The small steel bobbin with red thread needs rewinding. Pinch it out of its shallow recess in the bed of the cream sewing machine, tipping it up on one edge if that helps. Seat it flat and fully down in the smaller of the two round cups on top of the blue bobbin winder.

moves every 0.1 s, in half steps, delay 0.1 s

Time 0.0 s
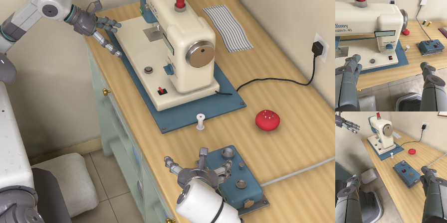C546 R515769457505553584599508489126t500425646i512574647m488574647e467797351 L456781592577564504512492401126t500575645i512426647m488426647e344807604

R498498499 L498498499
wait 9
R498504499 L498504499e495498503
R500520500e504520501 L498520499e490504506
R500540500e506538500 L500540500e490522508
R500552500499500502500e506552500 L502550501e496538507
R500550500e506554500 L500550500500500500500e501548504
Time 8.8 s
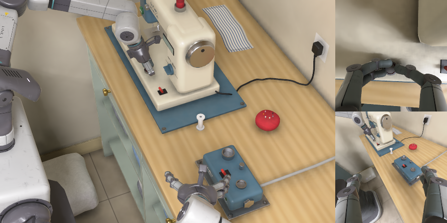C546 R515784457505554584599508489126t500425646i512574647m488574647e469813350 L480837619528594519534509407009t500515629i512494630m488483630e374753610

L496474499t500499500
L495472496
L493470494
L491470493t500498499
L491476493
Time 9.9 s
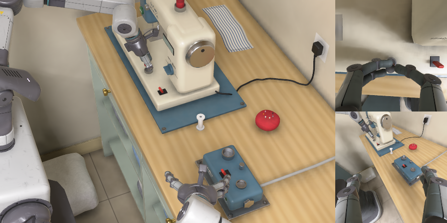C546 R515784457505554584599508489126t500425646i512574647m488574647e469813350 L479829618528594519534509407009t500515630i512495629m488484631e371751609

L461488483509518482500
L456486479511524474500
L460488481511526474500e406588518
L469492485510522478500e423604514
L477496487509518482500
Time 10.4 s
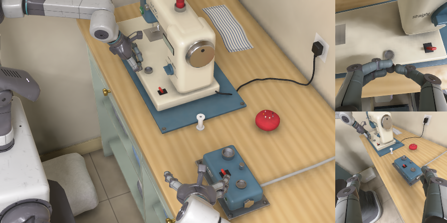C546 R515784457505553584599507489126t500425646i512574647m488574647e469813350 L471826614548586520519512403009t500515630i512495629m488484631e352763612

L479494486509518482500
L480494484509518484500e463674490
L478496482507518483500e474658474
L474498480507518481500e471624461
L473496472510520478500e466612449
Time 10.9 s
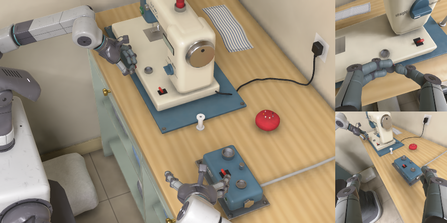C546 R515784457505554584599508489126t500425646i512574647m488574647e469813350 L467825610564575516505517402009t500515630i512495629m488484631e340804610

L476494458510520480500e468590452
L502494432507516490500
L530496415502510499500
L533496426501506502500
L524498444499506502500
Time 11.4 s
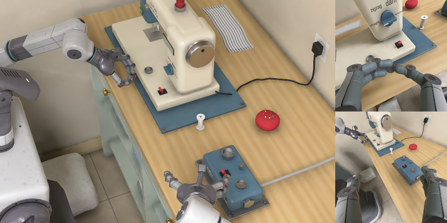C546 R515784457505554584599508489126t500425646i512574647m488574647e469813350 L468824595573567511494523403009t500515630i512495629m488484631e337817605

L518494457499506502500m500504498
L515496461499504502500e528432526
L515496461499504502500e534454520
L518496459499504502500e547508511
L521494456499504502500e560558502
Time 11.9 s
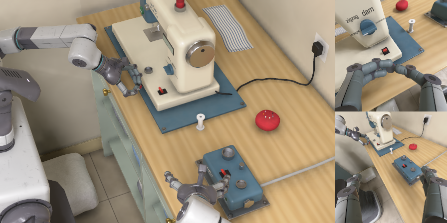C546 R515784457505554584599508489126t500425646i512574647m488574647e469813350 L473824584572569509490523403009t500515630i512495629m488484631e344802612

L522498452499506504500e572578495
L524496451501508504500
L532496438501508504500
L543494419500510506500e618552485
L553492405500514508500e636546475
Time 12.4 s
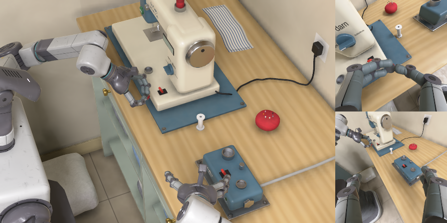C546 R515784457505554584599508489126t500425646i512574647m488574647e469813350 L480824569570571504483523404009t500515630i512495629m488484631e362817611

L557492400502514509500e641538464
L556492403500514508500e630528457
L558492404500514508500e625516452
L559494406500514508500e616508447
L559494406500516508500e610500441
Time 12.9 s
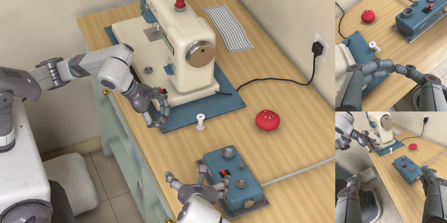C546 R515784456505554584599508489126t500425646i512574647m488574647e469813350 L496823544564577496469521407009t500515630i512495629m488484631e396826602

L559494408500516508500e598494440
L562494411500514508500e593488434
L564494412500512508500e587484433
L566496412500512506500e582482429
L567498415500512506500e572480427
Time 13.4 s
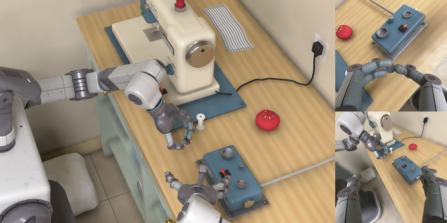C546 R515784456505554584599508489126t500425646i512574647m488574647e469813350 L513822519556582489456518412009t500515630i512495629m488484631e423824586

L570498418500512506500e566476425
L568500427499510504500e557474429
L563502437499508502500e547476434
L557502451499506502500i500501500m500505498e537478442
L549502464499506502500t500497499
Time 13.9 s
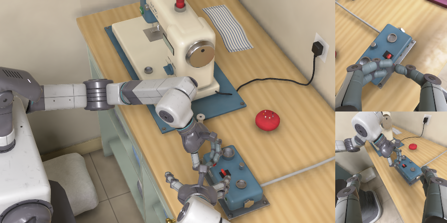C546 R516784456505554584599508489126t500425646i512574647m488574647e469813350 L531823499550585484447516417009t500515630i512495629m488484631e439817567

L540506476
L531504484500502500500
L519502493t500498499m500504498
L507496498
hold
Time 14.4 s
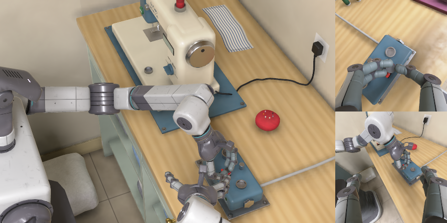C546 R516784456505554584599508489126t500425646i512574647m488574647e469813350 L541825494548586483445515418008t500515630i512496629m488484631e445813558

hold
hold
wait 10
L516502494502502507500
L537506485504502516500
L545512479505502520500
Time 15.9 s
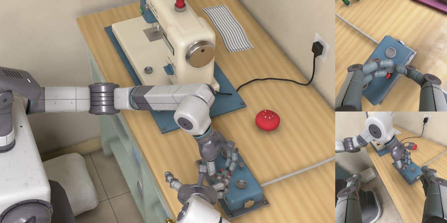C546 R515784456505554584599508489126t500425646i512574647m488574647e469813350 L542825494547587484444515418008t500515630i512496629m488484630e446811557

L538518482505502520500
L524522488504500516500
L512520495504500509500t500497498
L502516501
L497512503t500497499
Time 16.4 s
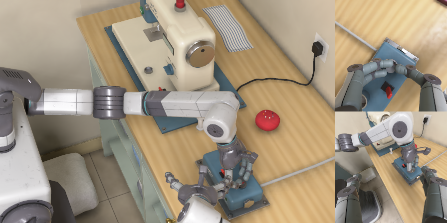C546 R516784456505553584599508489126t500425646i512574647m488574647e469813350 L551831489532594487441509420008t500515630i512496629m488484630e451800542

L498510501500500500500
L498510501
L496508501
L496506501
hold
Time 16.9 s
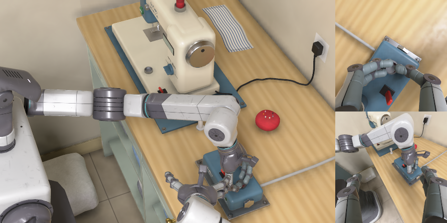C546 R515784456505554584599508489126t500425646i512574647m488574647e469813350 L551835490532594487441509420008t500515631i512496629m488484630e451802541

L498500501
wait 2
Lt500499499m500502499
Lt500500501m500501500
Lt500501500i500499500m500499500
Lt500502500i500498500m500498500
